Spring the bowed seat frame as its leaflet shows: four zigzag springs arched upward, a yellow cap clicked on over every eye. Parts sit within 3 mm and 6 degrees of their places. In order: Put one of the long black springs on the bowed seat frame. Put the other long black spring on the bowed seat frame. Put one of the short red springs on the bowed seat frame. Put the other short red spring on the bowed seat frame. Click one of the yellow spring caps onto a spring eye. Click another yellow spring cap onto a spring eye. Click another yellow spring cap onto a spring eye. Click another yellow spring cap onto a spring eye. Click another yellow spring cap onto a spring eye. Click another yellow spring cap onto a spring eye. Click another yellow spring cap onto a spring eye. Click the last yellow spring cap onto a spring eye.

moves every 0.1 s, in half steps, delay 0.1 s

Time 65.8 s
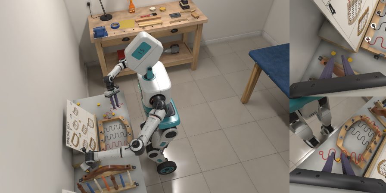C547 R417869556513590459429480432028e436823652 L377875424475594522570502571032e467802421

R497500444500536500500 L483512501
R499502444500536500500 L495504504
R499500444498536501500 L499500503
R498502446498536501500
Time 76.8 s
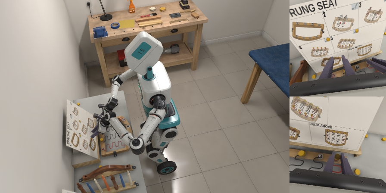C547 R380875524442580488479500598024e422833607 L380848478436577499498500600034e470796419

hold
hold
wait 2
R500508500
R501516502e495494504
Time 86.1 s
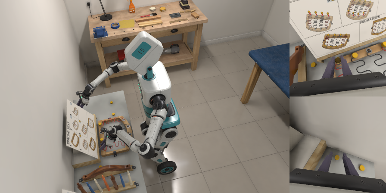C547 R326877561442578474459500591043e418815631 L393875466442581500500501600023e483802414

hold
hold
R497514499 L501508502503500501500
R495530498 L501516502
R492542497 L500518500
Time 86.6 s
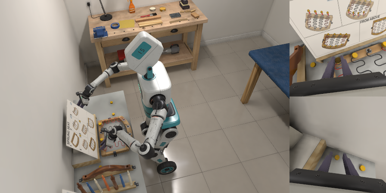C547 R326879561443578474459500591043e418815630 L393876466441581501500499600023e483803414

R491546495 L500518500
R492540497500502500500 L500518500
R494526496500502500470 L500516500
R497512499 L498514501
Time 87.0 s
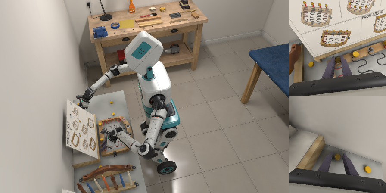C547 R324888560443578475460500592043e418819626 L393880466441581501500499600023e483804414

R498506501 L500518500
L500518500
hold
L498512501
L498506501
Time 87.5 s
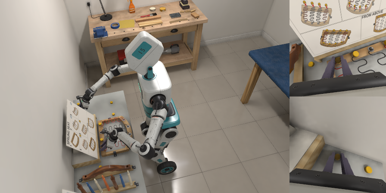C547 R324889560442578475460500592024e418820625 L393880466441580500500500600023e483805414

L498500501
L498496501
hold
hold
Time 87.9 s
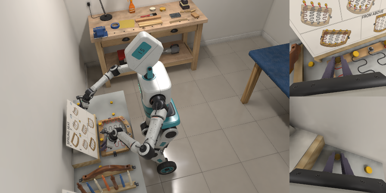C547 R324889560442578475460500592024e418820625 L393880466441581501500500600023e483805414

L498496501500500500511
hold
hold
hold
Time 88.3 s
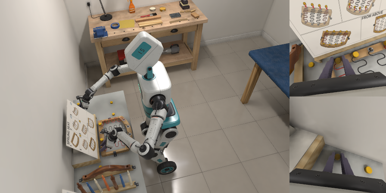C547 R324889560442578475460500592024e418820625 L392879466441581501500500600034e483805414

R503492501 L506490499
R507472501 L513466499
R521446503 L519450494505492496508
R543432511500502500500 L524448485511480491500
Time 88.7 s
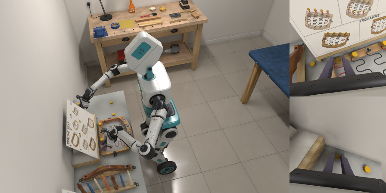C547 R325885560442578475460500592024e418819626 L394874466442581500500499600042e484803413

R559430515500504500500e513468562 L528454479515472489500
R569430517499506498500 L526458475515470489500
R573432515499506498500 L524462476516468486500e514474492
R576434512499504498500 L524464476516468486500
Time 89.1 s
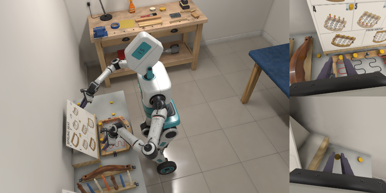C547 R339869563441578477463500593024e421813639 L400864461449586498478489597042e488799411

R577440500500506500500 L524466476516468486500
R579448482500506500500 L524468476516468486500
R578464460502506499500 L520472476516468486500
R572480441501508497500 L515476476516470486500
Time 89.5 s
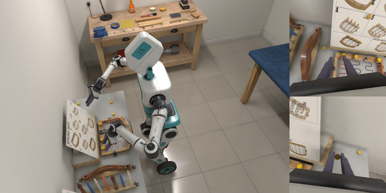C547 R354858563440577478466500594024e424809646 L405858457457590498457482588042e491794410

R563496425499508498500 L512484477518470485500
R553510414500506500500 L507492477516468486500
R545520411500506500500e471518412 L503500477516468486500
R539524412500506500500 L498504477516470486500
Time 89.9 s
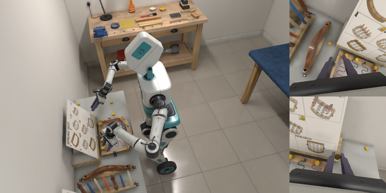C547 R369858545440578482472500596024e418812633 L407854451468595501433477570042e492793410

R536526411500504500500 L496512476516470486500
R536528409500504500500 L490518478516468486500
R534528410498504501500 L486524478516468486500
R535528412498504501500e498504409 L483530477514468487500
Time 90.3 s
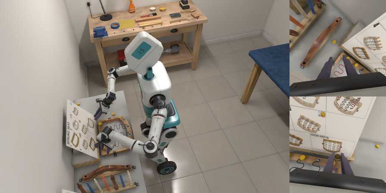C547 R377863525439578485476500597024e414817613 L406857446478597506416478549042e490793411

R533530417500504500500e498488413 L482534475514468487500
R528532426e501482420 L480536476517470488500
R523536444499502498500e506490440 L478536477517468488500
R513536470e507504468 L477536478514468487500
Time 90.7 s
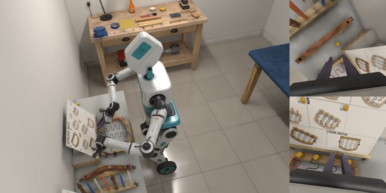C547 R383870508438578487479500598024e414816593 L402864441486598514405483525042e485796412

R506528489e506510489 L477534478514468487500
R503514497 L479534479517470488500
L478534477515470489500
L477534478515468489500
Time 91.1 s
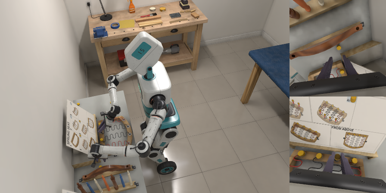C547 R384875505439578487479500598024e416817588 L397872436492597523400491500042e478799415

L481530482513472490500
L484522485509480491500
L491512491505488496500
hold
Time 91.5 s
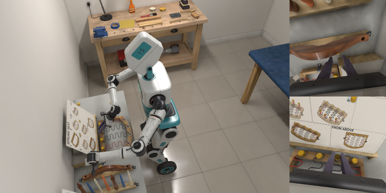C547 R384875505439578487479500598024e416817588 L393878432494595531402500481042e471803419

L499500498
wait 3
L500500500
hold
hold
R500506500501500502500
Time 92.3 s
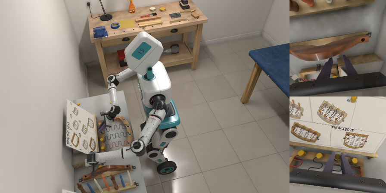C547 R384875505439578487479500598024e416817588 L392878432494595530402500480042e471803419

R502512499e498494496
R502518499e498488495
R500518500e498490496
R501518502e500498500
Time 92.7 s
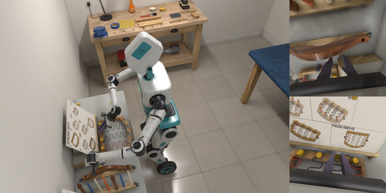C547 R385877505438577487479500598024e415816587 L392878432494595530402500480042e471803419

R500516500
R498516501
R498520501
R498522501
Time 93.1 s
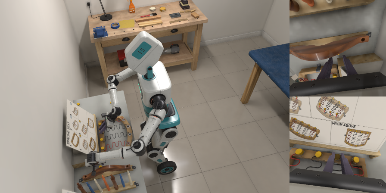C547 R385879505438577487479500598024e416816587 L393878432494595530402500480042e471803419

hold
R498514501
R498508501
R498504501
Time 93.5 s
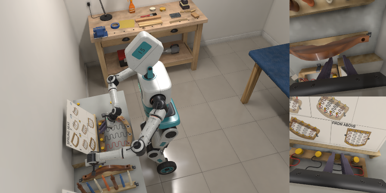C547 R385879505437577487479499598024e416816587 L393878432494595530402500480042e471803419

R497500499
R497498499
hold
hold
R497498499498500501510
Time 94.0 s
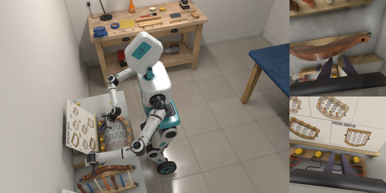C547 R385879505438578487479500598024e415816587 L393878432494595530402500480042e471803419

hold
hold
hold
R500500500
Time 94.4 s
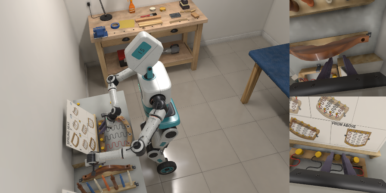C547 R385879505438577487479500598034e415816587 L392878432494595530402500480042e471803419

hold
R504488505 L501508502
R512466508 L500522504
R515458528501500497508 L499536507500498500500
R516466565503496492500 L499546507
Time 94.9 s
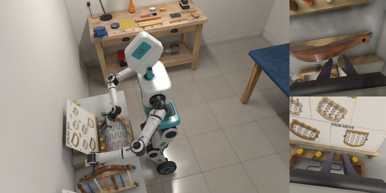C547 R386876506438577486479500598034e415814588 L393880432494595530402500480042e470804420

R516478594506494489500 L500546509
R514484603505494487500 L499534507
R514490608505494487500 L501522502500500500470
R515496610505492487500e507478613 L500508500
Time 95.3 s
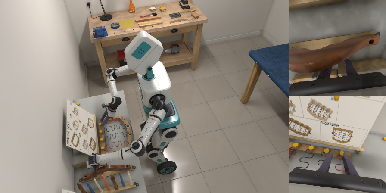C547 R389870521443581486476500597042e412811606 L392888434494595531402500479042e469808421

R515502610507492486500e515476612
R515506610507494486500e527482608
R514508608505494487500e539482610
R515514610504494485500e550478609
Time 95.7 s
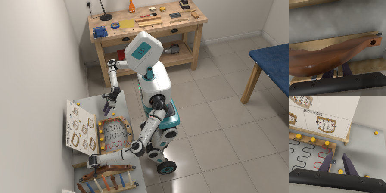C547 R393869547453587486470499595042e416806631 L392890434494595531402500479024e469808422

R514518608506494484500
R516520607507492486500
R516522607505492487500 L503488501
R515524605505494487500 L508466503500504500500
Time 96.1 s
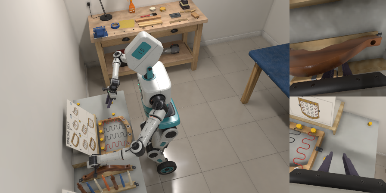C547 R396873571464592487464499593042e429802654 L392890434494595531402500479024e469808422

R513522591504494489500 L522450505500514500500
R509516568503496492500 L544444509500526500500
R506510541502498495500 L556448512500534500500
R503504516 L557456518502536499500
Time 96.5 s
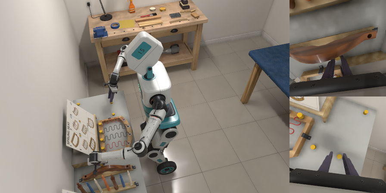C547 R399877589471595487460500592042e444799668 L396882435495595530401500486024e474804418

R500500504502500499500 L554466528501536497500
L552474538501538497500
L549480546502538499500
L547486551502536499500e508488494
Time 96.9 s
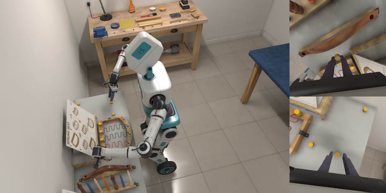C547 R400878593473595488459500591042e445798669 L410873441505595530402500517024e481800414

Re497496497 L544490554502536499500
L542494558501536497500
L541498561499536498500
R500502500 L542500564500538500500
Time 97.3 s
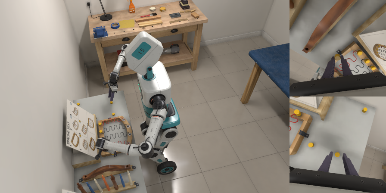C547 R400878593473595488460500591042e445798669 L420870453513595528410500544024e482798413

L541498565502536499500
L541500565502536499500
L541500565502536499500
L541500565502536499500
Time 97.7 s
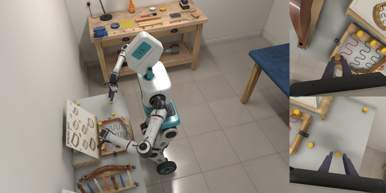C547 R400878593473595488460500591042e445798669 L428870465520595524423500564024e480799414

L538500564500536500500
L538500564500536500500
L540500563502536499500
L540500563502536499500
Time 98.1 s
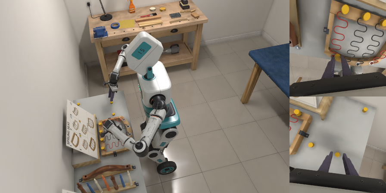C547 R400878593473595488460500591042e445798669 L437870481526595516447500585024e474801417

L536502560500534500500
L535506557500532500500
L527516545502526499500
L517528527502516499500
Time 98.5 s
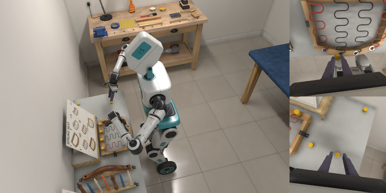C547 R400878593473595488460500591042e445798669 L446871494529595509471500596024e464804424

L508528514500508500500
L502514505
hold
hold
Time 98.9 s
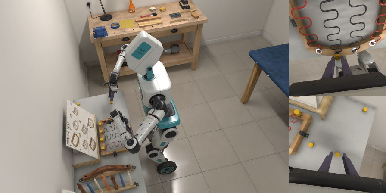C547 R400878593473595488460500591042e445798669 L448876498530595506479500598024e461807427

hold
L500500500
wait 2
R500516500 L502510499
R498532501 L502518499
R497544499 L502520499
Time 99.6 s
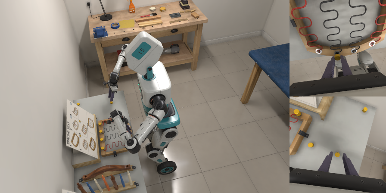C547 R400879593473595488460500592042e445798669 L448876498530595507479500598024e462807427

R497546497 L500518500
R497540499502500499500 L500518500
R497528499502500499470 L500516500
R499514498 L500514500
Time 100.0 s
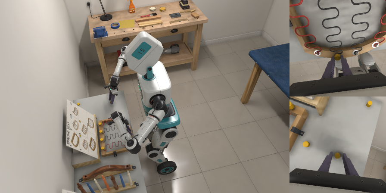C547 R399888593473596489460499591042e443802667 L449880498530595507479500598024e462809427

R500504500 L500516500
L500518500
hold
L500512500
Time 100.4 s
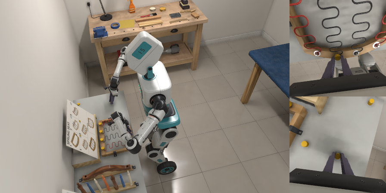C547 R399890592473596489460499591024e442802667 L449881498530595506479500598024e462809427

L500506500
L500502500
L500498500
L498496501
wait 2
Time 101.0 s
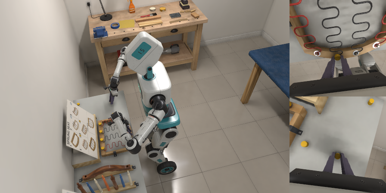C547 R399890593473596489460499591024e442802667 L449881498530595506479500598024e462809427

L500500500
hold
hold
hold
L500500500500500500510
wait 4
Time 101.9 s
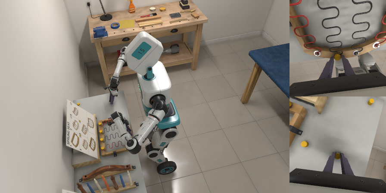C547 R399890592473596489460499591024e442802667 L449881498530595506479500598034e462809427

hold
R501494497 L498490501
R503476492 L493468499
R512462477 L482456495501504506500
R528464450 L466462487501510517500
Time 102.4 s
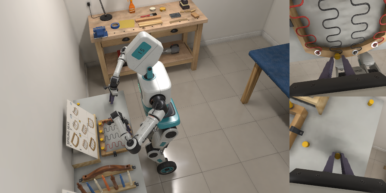C547 R399888592473596489460500591024e442802667 L448878498530595506479500598034e462808427

R542472428 L452476482503516525500
R546480418500500500500 L446486483505518531500
R548484417e441520437 L444492484504518533500
R550486416e440522426 L446492483503516531500
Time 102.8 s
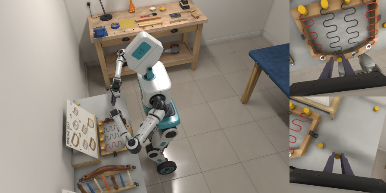C547 R407881578473596489460499591024e434805659 L439872495514599507490495599034e464804424

R549484414e442524416 L446492483503516531500
R549484414e446524406 L446492483503518531500
R549484414e451520401 L446490483503518531500
R547484415497498499500e463518394 L445490485504518533500
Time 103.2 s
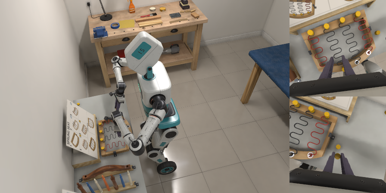C547 R418878559473596489460499591024e421810640 L427870491491599509505492600034e470802420

R547484415e473518392 L447490485504518533500
R550484416e480516388 L447488485503518531500
R550484416 L447488485503518531500
R548486417 L447490485504516533500
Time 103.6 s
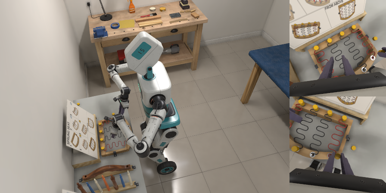C547 R428874540474596488459500591024e414814616 L415867488469594514521492597034e477801416

R547488419e503500391 L450488486504516533500
R544494423e503480400 L450486486503518531500
R535504438498500501500e509482419 L453488488502516530500
R522518461 L465490490502512523500
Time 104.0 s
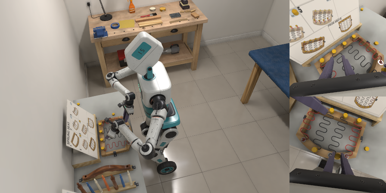C547 R438872522473596488459500591024e413813592 L403865485450584522535496594034e485802413

R510524482 L480494494502506514500
R504514494 L490496498
hold
hold
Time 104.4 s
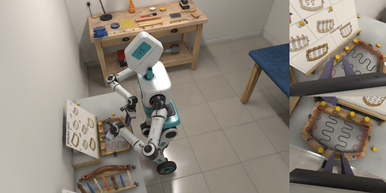C547 R441875517473596488459500591024e415814586 L398863483442577527541499591034e489802412

R500500500
L500502500
hold
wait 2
R502508499502500499500
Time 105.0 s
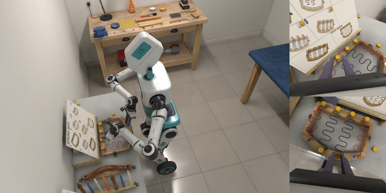C547 R441875517473595487459501591024e415814586 L398863483442577526541499591034e489802412

R502516499
R502520499
R500518500
R501516502
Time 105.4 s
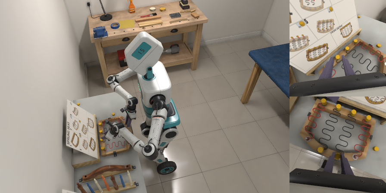C547 R442878517474596488459500591024e416815585 L398864483442577526541499591034e489802412

R500516500
R500516500
R500516500
R499516498
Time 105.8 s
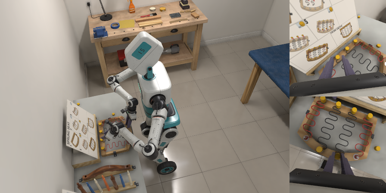C547 R442881517473596488459500591024e416816586 L398863483442577526541499591034e489802412

hold
R499510498
R499504498
R499500498
R499496498
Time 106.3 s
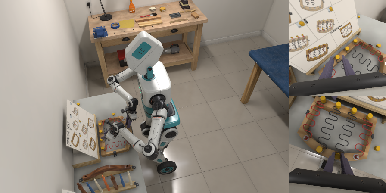C547 R442881517473596488459500591024e416816586 L398864483442577526541499591034e489802412

R499494498
hold
hold
R500500500500500500500
L500500500
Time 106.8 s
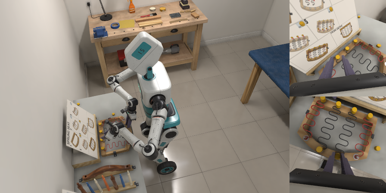C547 R442881517474596489459500591024e416816586 L398863483442577526541499591034e489802412

hold
hold
R500500500500500500511
hold
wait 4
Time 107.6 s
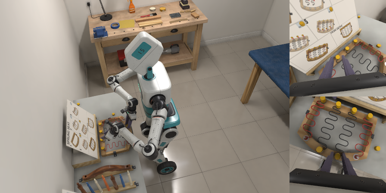C547 R442881517474596488459500591035e416816586 L398863483442577526541499591034e489802412

R501490502
R500468504
R488454512499500503507
R455462531498498505500
